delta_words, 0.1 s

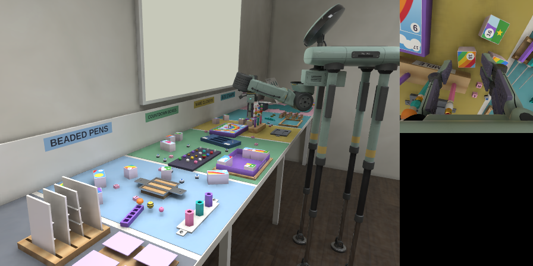R 362 375 1912, 0 100 0, 24 0 97, 54. Base. Camera 460, 0 26 97, 100 -1 0

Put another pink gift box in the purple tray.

R left 2 down 13 away 2 B500500500
